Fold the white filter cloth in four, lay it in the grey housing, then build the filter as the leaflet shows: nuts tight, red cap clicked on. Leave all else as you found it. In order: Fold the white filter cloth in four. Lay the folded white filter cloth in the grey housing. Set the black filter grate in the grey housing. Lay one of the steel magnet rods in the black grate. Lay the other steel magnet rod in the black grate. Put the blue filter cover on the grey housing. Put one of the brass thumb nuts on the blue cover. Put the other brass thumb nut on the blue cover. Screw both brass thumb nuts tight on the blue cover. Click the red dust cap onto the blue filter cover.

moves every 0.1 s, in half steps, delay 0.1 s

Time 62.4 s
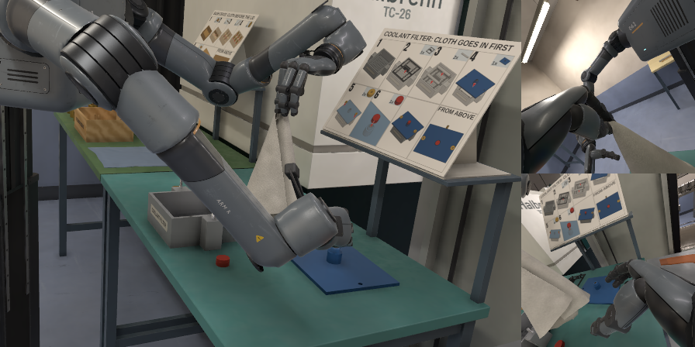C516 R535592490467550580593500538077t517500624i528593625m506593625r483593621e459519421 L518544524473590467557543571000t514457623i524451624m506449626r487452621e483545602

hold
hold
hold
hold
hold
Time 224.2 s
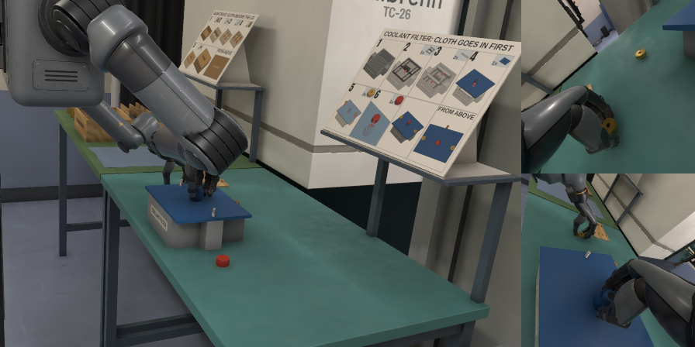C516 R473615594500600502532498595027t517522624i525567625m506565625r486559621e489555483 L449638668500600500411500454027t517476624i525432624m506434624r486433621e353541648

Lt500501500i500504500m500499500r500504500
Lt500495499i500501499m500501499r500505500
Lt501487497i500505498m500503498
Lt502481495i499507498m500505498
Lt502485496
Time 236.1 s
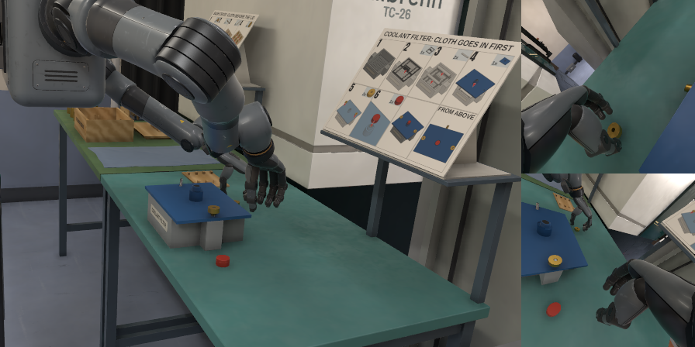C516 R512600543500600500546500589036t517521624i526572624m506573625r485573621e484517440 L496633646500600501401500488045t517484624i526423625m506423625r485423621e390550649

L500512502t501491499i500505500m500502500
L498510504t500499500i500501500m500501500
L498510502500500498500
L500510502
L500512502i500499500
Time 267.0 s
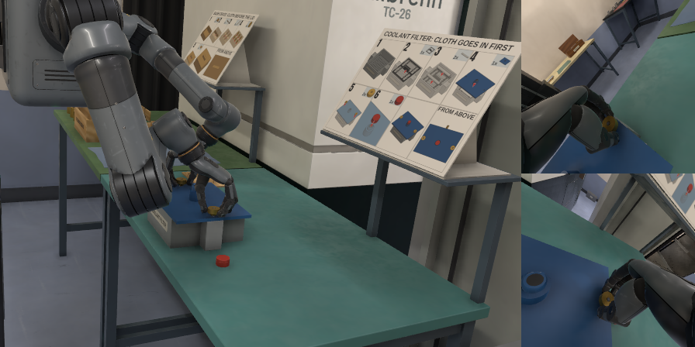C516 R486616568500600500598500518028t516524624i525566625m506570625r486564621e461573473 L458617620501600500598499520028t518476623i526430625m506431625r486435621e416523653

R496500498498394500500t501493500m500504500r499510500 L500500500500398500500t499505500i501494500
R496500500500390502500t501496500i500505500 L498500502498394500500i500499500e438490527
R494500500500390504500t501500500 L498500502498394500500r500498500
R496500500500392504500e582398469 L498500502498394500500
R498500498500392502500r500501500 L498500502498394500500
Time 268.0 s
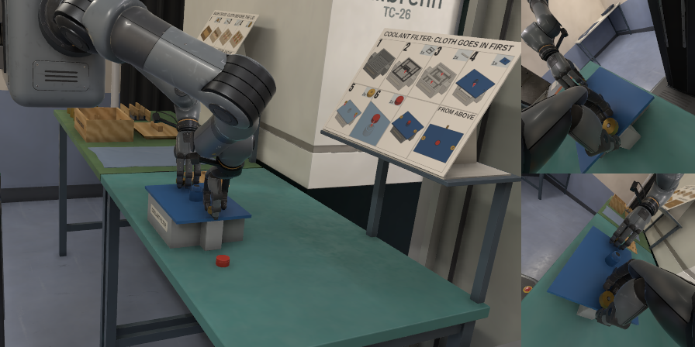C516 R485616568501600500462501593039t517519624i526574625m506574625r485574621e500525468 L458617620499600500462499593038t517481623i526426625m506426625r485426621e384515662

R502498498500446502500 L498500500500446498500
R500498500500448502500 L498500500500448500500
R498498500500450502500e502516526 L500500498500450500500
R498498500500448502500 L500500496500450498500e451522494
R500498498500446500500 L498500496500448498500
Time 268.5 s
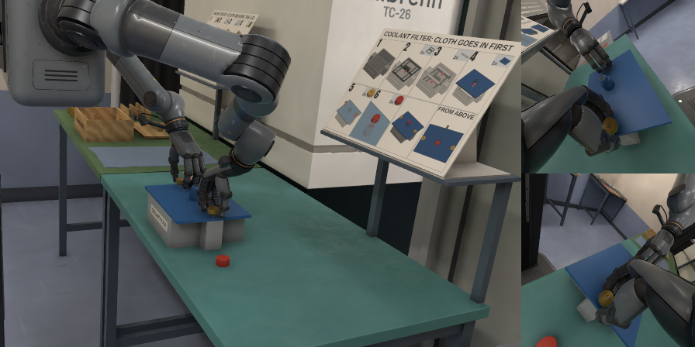C516 R485616568500600500423500564039t517519624i526574625m506574625r485574621e503523478 L459616620499600500423499564038t517481623i526426625m506426625r485426621e375514662

R500498500500446500500 L496500500500448498500
R500498500498446500500 L498500502500446498500
R500500500498434500500 L500502500500432498500
R502500500498414500500 L500502500502414500500
R502500502500402500500 L500500504502400500500
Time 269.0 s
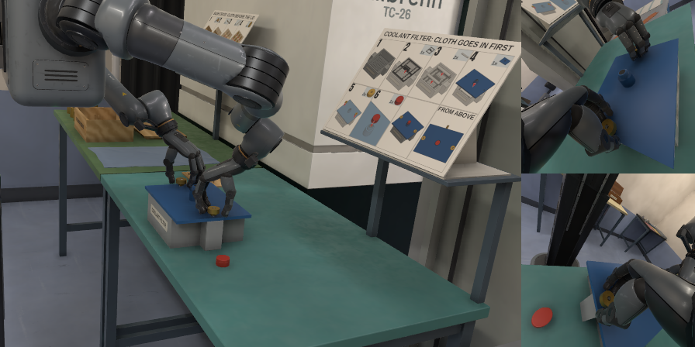C516 R485616568500600500400500508039t517519624i526574625m506574625r485574621e504527492 L458617619499600499400499509038t517481623i526426625m506426625r485426621e359533654

R500498502500398500500e493502589 L500500506502394498500
R500500500498396500500 L498500504502394498500
R502498500498394498500e488488577 L498500502502394500500
R502500500500394498500e488478573 L500500500502394502500
R502500500500396498500 L500500498502394502500
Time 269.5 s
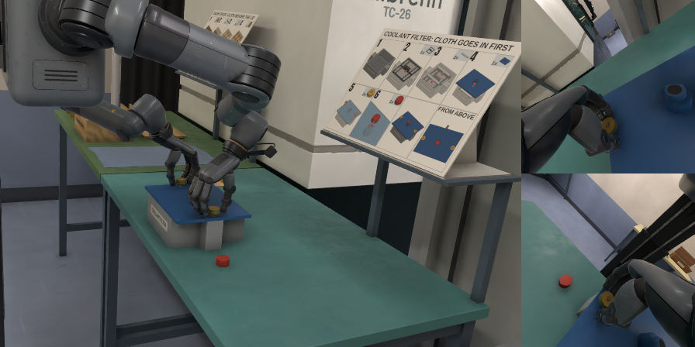C516 R485616568499600501438500422039t517519624i526574625m506574625r485574621e501526513 L458616620501600499437500423038t517481623i526426625m506426625r485426621e358562634

R502500500498422498500 L500500496502422502500e551566432
R500500500498464498500 L500500496502464502500
hold
L498502500500498502500
R500500500 L498500500
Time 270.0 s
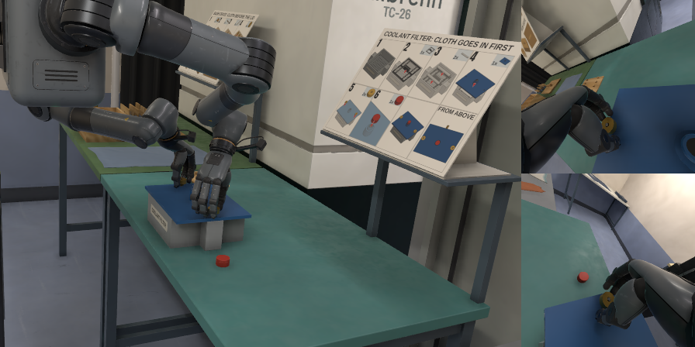C516 R485616568499600500469499405039t517519624i526574625m506574625r485574621e500524518 L458617620500600500468500405038t517481623i526426625m506426625r485426621e364571625

Rt500501500i500499500m500499500r500499500 Lm500501499
Rt500506500i500495500m500494500r500495500 Lt500495500i500504500m500506499r500505500
Lm500505500
Rt500505500i500495500m500494500r500495500 Li500505500m500504500r500505500
Rt500505500i500495500m500494500r500495500 Lt500497500i500505500m500504500r500505500
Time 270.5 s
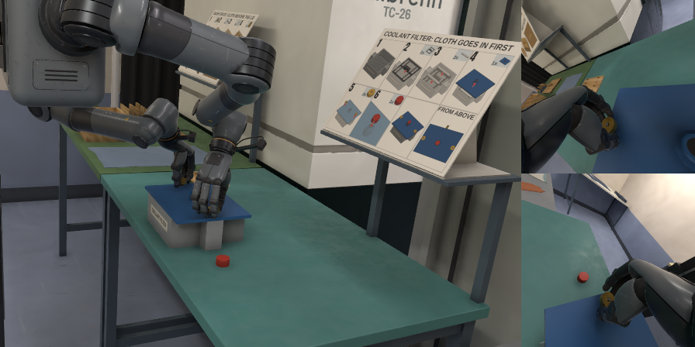C516 R485616568500600500468499405028t517524624i526569625m506568625r485569621e500524518 L458616620500600500468500405029t517476623i526430625m506431624r485431621e364571625

Rt500505500i500495500m500494500r500495500 Lt500497500i500504500m500505500r500505500
Rt500499500i500495500m500499499r500495500 Lt500497500i500505500r500505500
Ri499494500r500495500 Lt499500500i500501500m500500499r500504500
Rt501511497i500496498m500495498r501494500 Lt501487497i499507498m500503498
Rt502524493i499490496m500491497 Lt503474491i499514495m500507497
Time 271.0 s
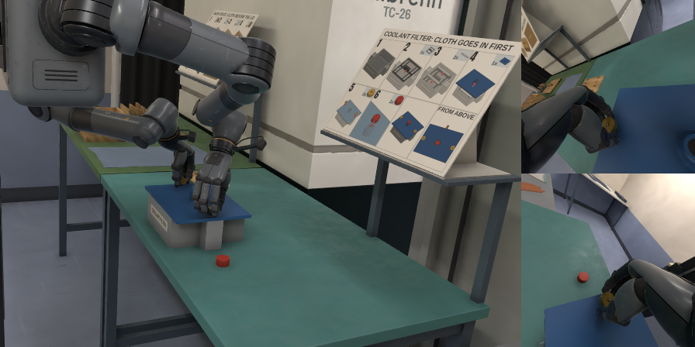C516 R485616568500600500468499405024t517525624i525564625m506566625r486561621e500524518 L458616620500600500468500405024t517474623i525433625m506433624r486438621e364571625

Rt503530490i499487495m500490497 Lt504467487i498519493m500510496r500501500
R500500500500528500500t502526491i499488496e503498492 L500500500500528500500t503476492i499514495m500508497
R498500498502570500500t503525492 L500500502500572500500t502480494i499513496m500507498
R498500498502598500500 L500500502500598500500t503476492i499514496m500508498e447412587
R498500500500606500500t504528490i499486495m500488496 L500500502500606498500t504472490i499515495m500509497
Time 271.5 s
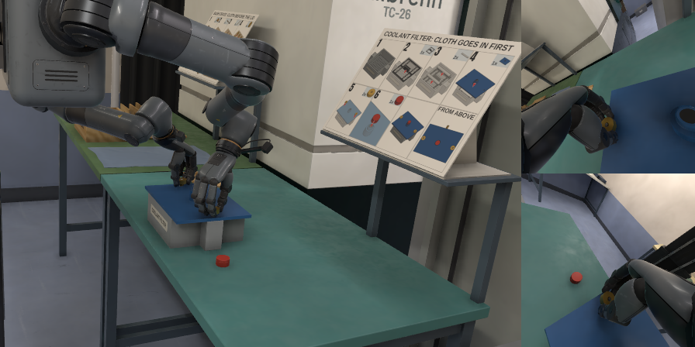C516 R485616568500600500431500428021t516528624i525564624m506566625r486559621e501525512 L458617620499600500431500428022t516472623i525435624m506434624r486438621e358561636

R498500502500606500500t504531488i499484495e514502431 L500500502500608498500t504469488i499517494m500510497
R498500502502606500500t505534486i499482493m500487495 L502500502500610500500m500510496
R500500502502602500500e509496413 L502500500500606500500
R500500502502598502500e505490417 L502500500498600500500
R500500502502588502500 L504498502498588498500
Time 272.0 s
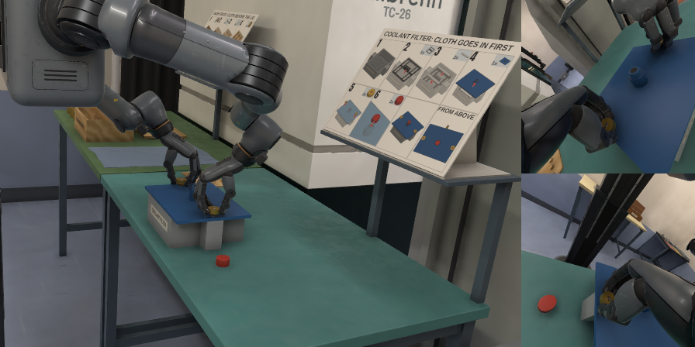C516 R485616568500600499400500507020t517528623i525564624m506566625r486559621e504526495 L458617619499600501400499508020t516472623i525436624m506434624r486438621e356537652

R500500504502570500500 L504498504498570498500
R502500504500554500500 L504498504498556500500
R502500504500548500500e499484466 L506498502500552500500
R502500502500548500500 L506498504500550500500
R502500502502550498500 L506498504500550500500
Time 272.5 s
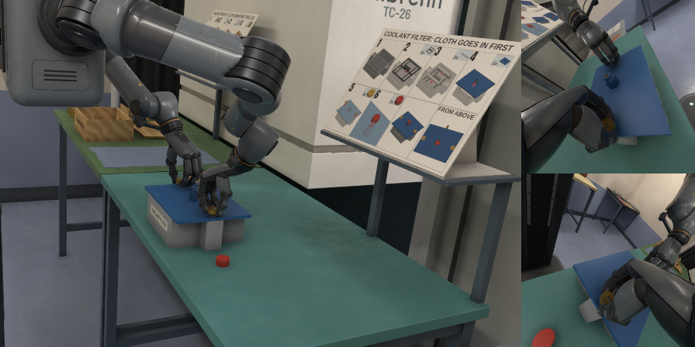C516 R485616568499600499424500565020t517528623i525564624m506566625r486559621e504522479 L457617620500600500424499566020t517472623i525437624m506434624r486438621e375514662

R504500502502550498500t504531488i499483494m500488496 L506498502500550500500
R504500502500548500500t503524492i499487496m500490497e498482480 L508498501500550500500
R504500504500548500500t503527490i499485495m500489496 L508498499498550500500
R502500504500552500500t504530488i499483494m500488495e476542452 L508498499498554500500
R500500502500560500500t503527490i499485495m500489496 L508498497500562500500
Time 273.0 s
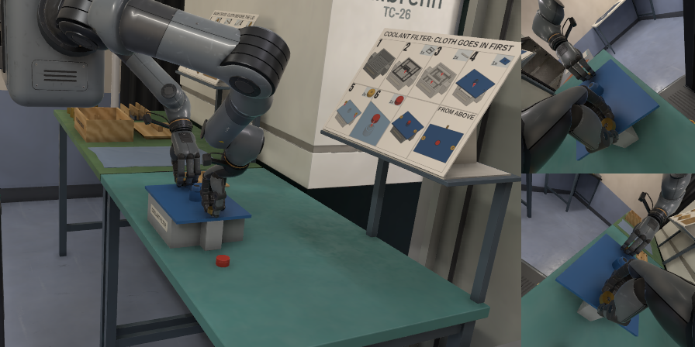C516 R485616568499600499462500592021t517528624i525564624m506565625r486559621e501522470 L457617621500600500462500592020t517472623i525437624m506434624r486438621e385514662

R502500502502564500500t503531488i499484494m500489496 L508496497500566500500
R500500502500574498500t504534486i499482493m500487495 L508498495500576500500
R500500502500590498500 L508498495500592498500
R502500502502604498500 L508498495500604500500
R502500502502608498500 L507498493500608500500
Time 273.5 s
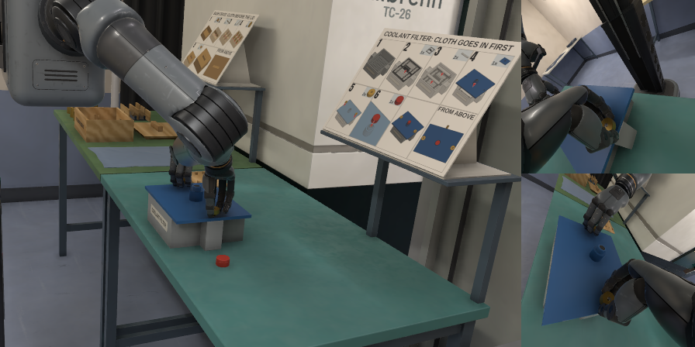C516 R485616568499600500536501593020t516528623i525563624m506566625r486559621e483549457 L457617621500600500537499593020t518472623i525437624m506434624r486438621e399521660

R504500502500608498500 L507498491500608500500e580512473
R504498502500608498500 L505498492500608500500e576506472
R504498500500610498500 L505498492500608500500e564504473
R504498500500610498500 L503498490500610502500e556502473
R502498498498588498500 L503498490500590502500
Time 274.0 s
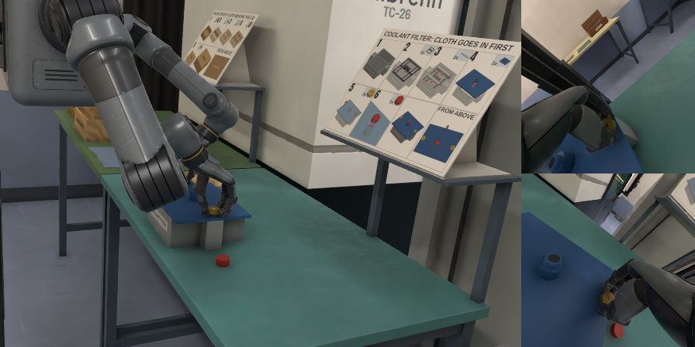C516 R485616569499600501598500519020t516528623i525563624m506566625r486559621e463572472 L458617621500600500598500519020t519472623i525436624m506434624r486438621e416523653

R500496498498546500500 L501498490500546500500
R500498496498514500500 L499498490500514500500
R500498496 Lt500471488
hold
L500498496500500500500
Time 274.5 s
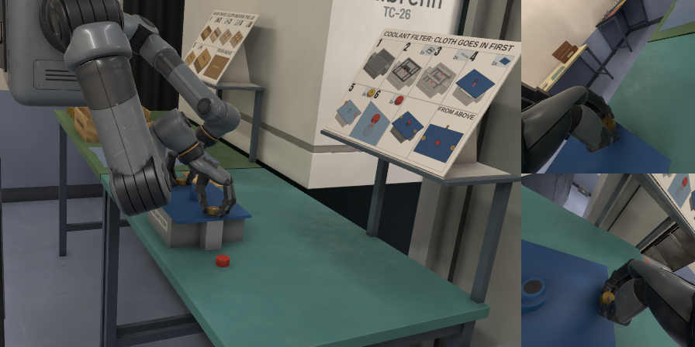C516 R485616569500600500600500499020t516528623i525563624m506566625r486559621e459576478 L458617621500600500600500499020t518471623i525436624m506434624r486438621e418522652

hold
hold
hold
L500498498500500500500
hold
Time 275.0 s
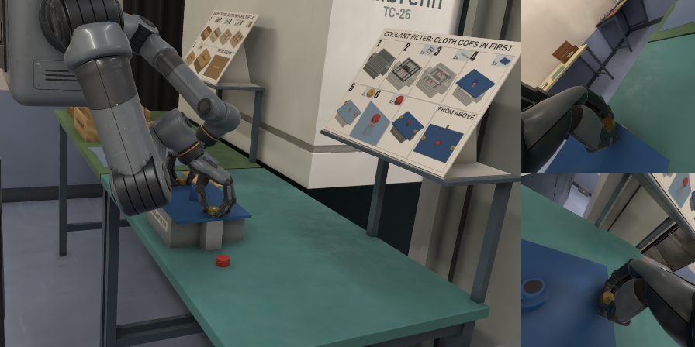C516 R485616569500600500600500499020t516528623i525563624m506566625r486559621e459576478 L458617622500600500600500499020t516471623i525436624m506433624r486438621e418522652

hold
Rt507534486
L500498498
hold
Li499515495m500513495
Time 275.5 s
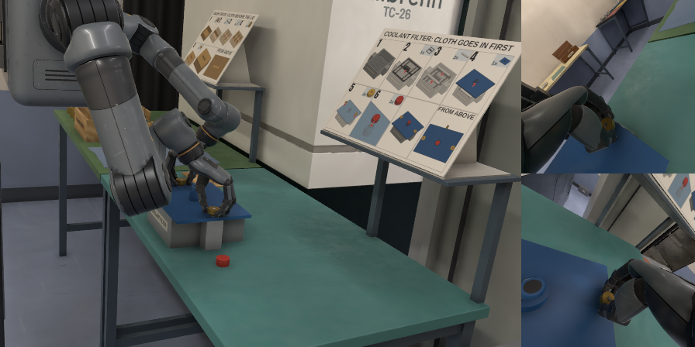C516 R485616568500600500600500499020t518528624i525564624m506566625r486559621e459576478 L458617622500600500600500499020t516471623i525436624m506433624r486438621e418523652

hold
Rt504529489i499484495m500489496 Lt503475491i499513496m500511496
R500496498500498500500t501513496i499493498m500495498 L498498494500498500500t501489497i500505499m500505499
R500498498500494500500t500499500i500500499m500501500 L497498488500496500500t500501500i500499500m500499500
R500498498500494500500t500499500i500501500r500501500 L497498488500494500500t500501500r500499500
R500498498500494500500t500499500i500502500m500502500r500503500 L499498490498494500500t499501500i500499500m500498500r500497500
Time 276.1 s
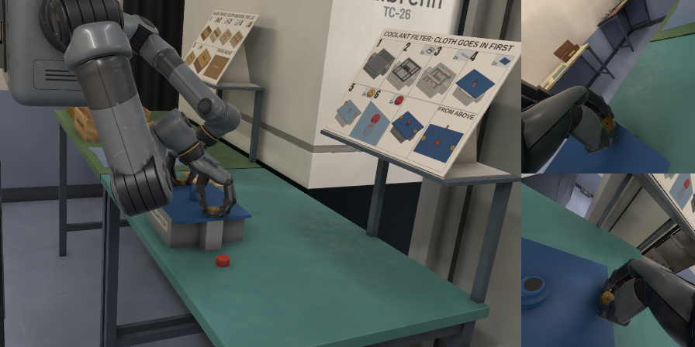C516 R485616568500600500600500502024t518526624i525565624m506567625r486559621e459575477 L458617621500600501600500502025t517474623i525433624m506432624r486438621e418523652

R500498498500492500500t500499500i500502500m500502500r500504500 L500498494498494500500t499501500i500499500m500497500r500496500
R498498500500490500500t500496500i500504500m500504500r499506500 L500500496500490498500t499503499i500497499m500495500r499494500
R500500500500460500500t499492499i501508500m500507499r499510500 L500500500500460498500t500507500i501493500m500495500r499490500
R500502500500422500500t499494499m500505499r499510500e552452430 L500500500500422500500t501506500i501492500m500497500
R500502498500400502500t499497500i500503500r499508500 L500500500500400500500i500496500
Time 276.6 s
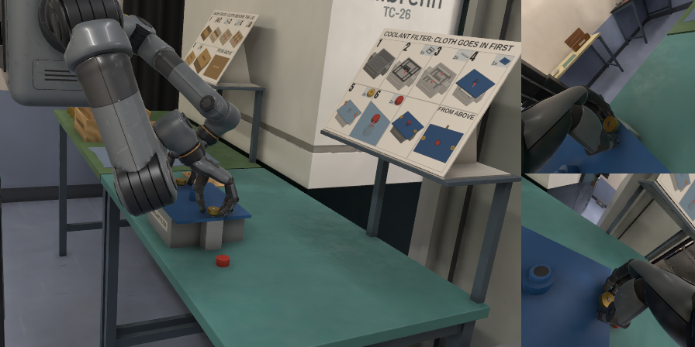C516 R485616569500600499594500534038t517519623i526573625m506574625r485570621e465570469 L458617620500600500594500533037t516480623i526426624m506426624r485428621e414523654

R498500496500394502500 L500500500500394500500t501501500i500500501e444494525
R498498498500394502500 L498498502498394500500i500502500
R500498498500396502500t500501500 L498498502498394500500
R500500498500396502500e585392489 L498500504498394500500e426480522
R500500500502396504500i500501500 L500500502498396498500
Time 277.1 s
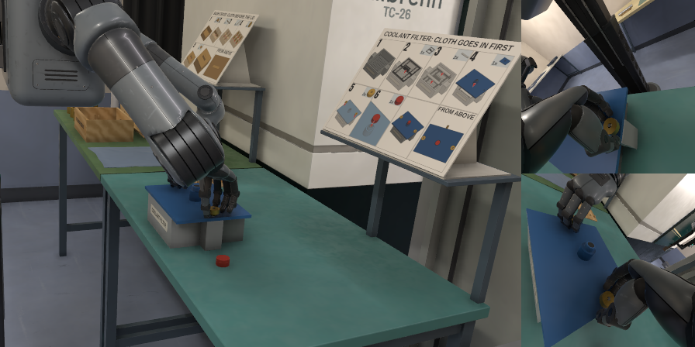C516 R485616568500600499534501594039t517519624i526573625m506574624r485574621e480552458 L458616620500600501534499594038t517481623i526426624m506426624r485426621e401522659

R504498498502408504500 L500500502498408498500
R506496498500424502500 L500500500498424498500
R506498498500434502500 L498500500500432500500e458474505
R504498500500440502500 L498500502500438500500
R504498500500446500500 L500500502500444498500
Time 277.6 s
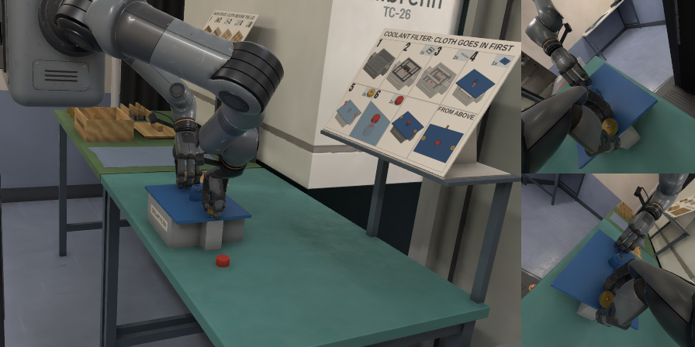C516 R485616568500600500455500589039t517519623i526574625m506574624r485574621e502521472 L458617620499600500454499589038t517481623i526427624m506426624r485426621e383514662

R502498500498448500500 L498500500500450498500
R498498500498450502500e502520526 L498500498500452498500
R498498500498448502500 L498500498500450500500e451522494
R500500500498448502500e498530528 L500500496500448500500
R500498502500446500500 L498500500500446498500
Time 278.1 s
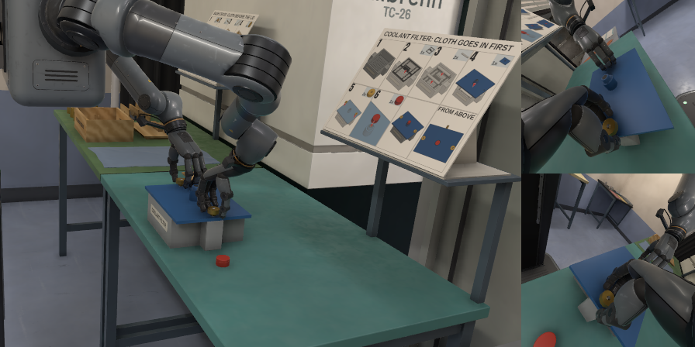C516 R485616568500600500418500558039t517519623i526574625m506574624r485574621e504523480 L458617620499600500419499558038t517481623i526427624m506426624r485426621e372517661

R500500502500446500500 L498500500500446496500
R500500502498438500500 L498502500500436498500
R500500500498422500500e502508572 L500502500502420500500
R502500500500408500500 L500500504502406500500
R502500500500400498500 L500500506502398498500
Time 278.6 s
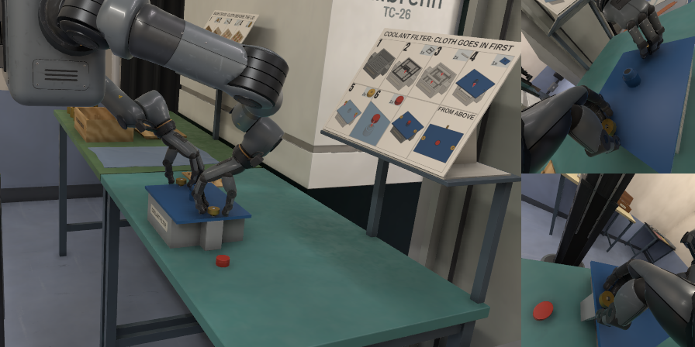C516 R485616568499600501400499495039t517519623i526574625m506574624r485574621e504527495 L458617620499600499400499496038t517481623i526427624m506426624r485426621e356537652

R502500500498396498500e491498587 L500500504502394498500e486614427
R502498502498394498500 L498500502502394500500
R502498502498394498500e486486575 L498500500502394502500
R502500500498396498500e487474565 L500500500502394502500
R502500500498412498500 L500500498502410502500
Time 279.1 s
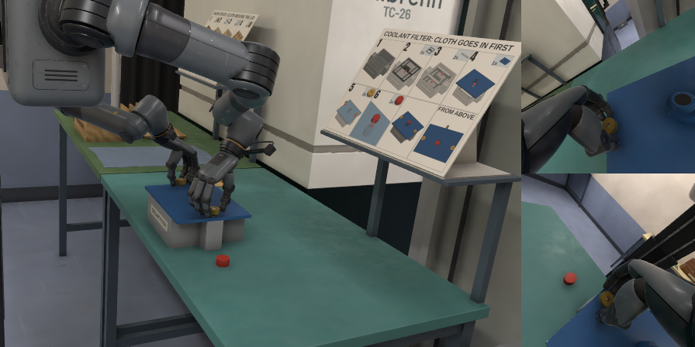C516 R485616568499600500448500414039t517519623i526574625m506574624r485574621e501524515 L458616620501600499448500415038t517481623i526427624m506426624r485426621e360566630

R500500500498452498500 L498500496502450502500
R500500500500486498500
hold
hold
R500500500500500500500t500504500i500496500m500496500r500495500 Lt500496500i500503500m500504500r500504500
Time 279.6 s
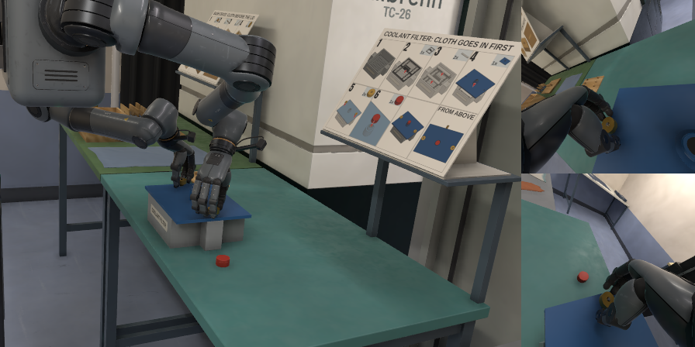C516 R485616568500600500468500405039t517519623i526574625m506574624r485574621e500523518 L458617620501600500468500405038t517481623i526427624m506426624r485426621e364571624

Rt500505500m500495500 Li500504500m500505500r500505500
Ri500496500m500495500r500495500 Lm500505500r500505500
Rt500504500i500496500m500495500r500495500 Lt500497500i500504500m500505500r500505500
Rt500504500i500496500m500495500r500495500 Li500504500m500505500r500505500
Rt500504500i500496500m500495500r500495500 Lt500497500m500505500r500505500
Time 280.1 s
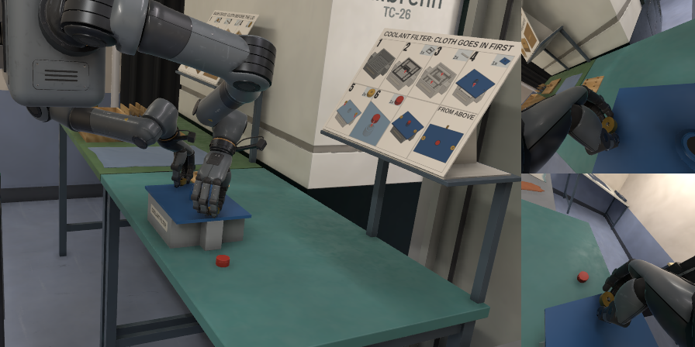C516 R485616568500600500468500405026t517525624i525568625m506567625r486566621e500523518 L458617620500600500468500405027t517476623i525432624m506433625r486434621e364571624

Rt500499500i500496500m500501500r500495500 Lt500497500i500504500m500499500r500505500
Ri500496500m500501499r500495500 Lt500497500i500499500m500499499r500505500
Rt500504499i500499500m500497499r500497500 Lt500498500i500501500m500502499r500503500
Rt501518495i499492497m500493498r500499500 Lt501486497i499508498m500507499
Rt502523493i499489496m500492498 Lt502477493i499514496m500509498
Rt502522493i499488496m500492497
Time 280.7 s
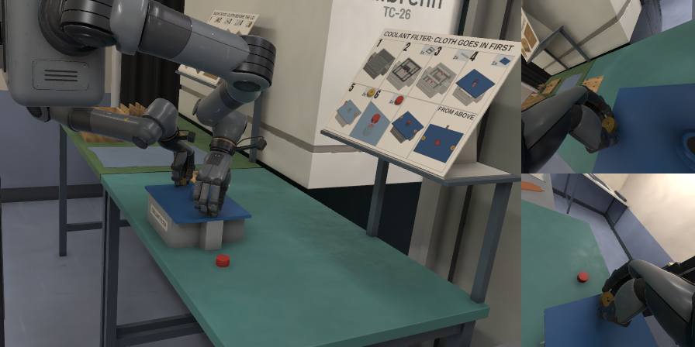C516 R485616568500600500468500405022t517527623i525565624m506567625r486560621e500523518 L458616620500600500468500405022t517473623i525434624m506434625r486439621e364571624

R500500500500516500500t503523493i499488496m500491497 L500500500500516500500t502476492i499515496m500510497r500502500
R498500498500558500500 L500500502500556500500t503476492e466452555
R498500500500592500500 L500500502500592500500t503475491i499515495r500501500
R498500500500604500500t503524492i499487496m500490497e515506443 L500500502500606500500t504471489i499516494m500511496
R498500500502606500500t503527490i499485495m500489496 L502500500500608500500t504468487i499518493m500511495
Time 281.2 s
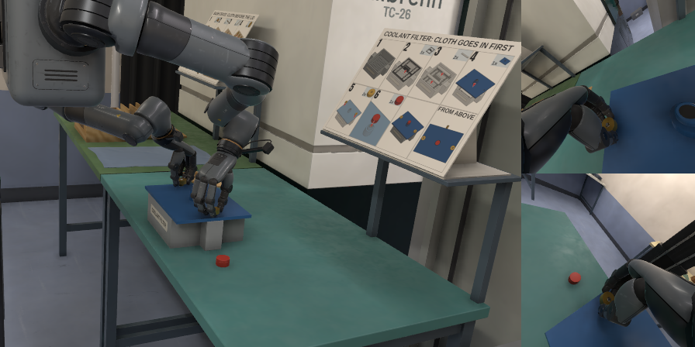C516 R485616568500600499435499424021t517528623i525564624m506567625r486560621e501525513 L458617620500600500435500424021t516472623i525435625m506435625r486441621e358562634

R498500502502606500500t504530488i499483494m500488496 L502500500500608500500m500512495e493384581
R498500502502604500500t504532487 L502500500498606500500t505467487
R500500502502600500500e507490419 L502500500498600500500
R500500502502592500500m500488495 L502500500498592498500
R500500504502574502500 L504500500498576498500
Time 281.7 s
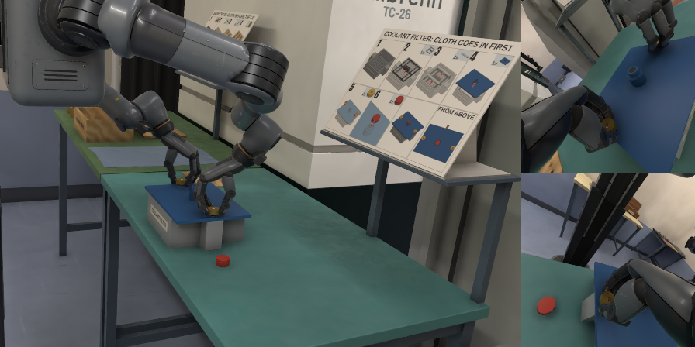C516 R485616568500600499402500520021t516529623i525565624m506567625r486560621e504524488 L458617620499600501402499520020t515472623i525436624m506435625r486441621e361528657

R500500504502558502500 L504500500498560500500
R502500504500550500500e499482466 L504500500498552500500
R502500504500548498500 L504500500498550500500
R502500504500548498500 L504500500500550502500
R504500504502550498500 L504500500500550502500
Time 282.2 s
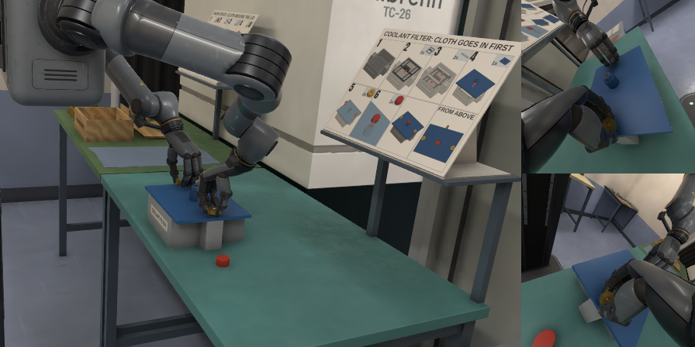C516 R485616568499600499426500567021t516529623i525564624m506567624r486560621e504520478 L458617620500600501426500567020t516472623i525436624m506436625r486441621e378512662

R504500504502550498500 L504500498498550500500t506467486
R504500504502548500500 L504500498498550500500e524524498
R502500504500550500500 L504498498500554502500
R500500504500556498500e463570435 L504498496500560502500
R502500504502562498500 L504498496498564500500
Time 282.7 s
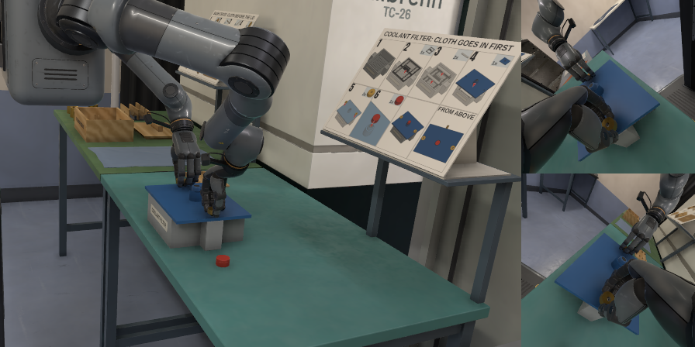C516 R485616568499600499465501594021t516528623i525564624m506566624r486560621e500525467 L458617621500600501465499594020t517472623i525435624m506436625r486441621e386515662

R502500502502568498500 L504498496498570500500
R500500504500584496500 L504498494500586500500
R502500504500600498500 L504498494500600502500e579522484
R504500502502606498500 L504498494500608502500
R504498502500608496500e424600526 L502498494500610502500
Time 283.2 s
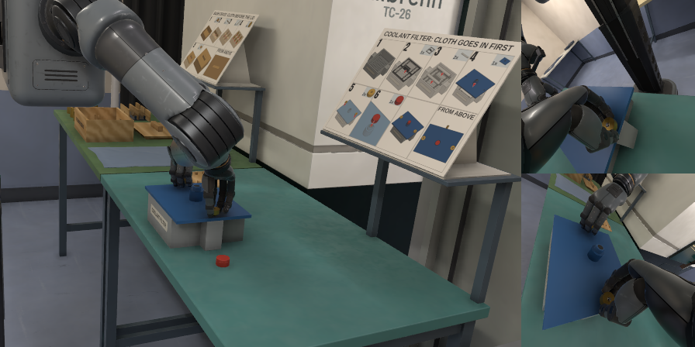C516 R485616568498600500541501591020t515528623i525564624m506567624r486560621e480553457 L458617621500600500540500592020t518472623i525435624m506436625r486441621e402522659

R504498502500608496500t507532487m500487495 L502498494502608500500
R504498502500608496500 L502498494502608500500e568504472
R504498500500608498500e433576586 L502498494502608502500
R502498500498598498500 L502498494502598502500
R500498498498558498500 L502498494500560502500
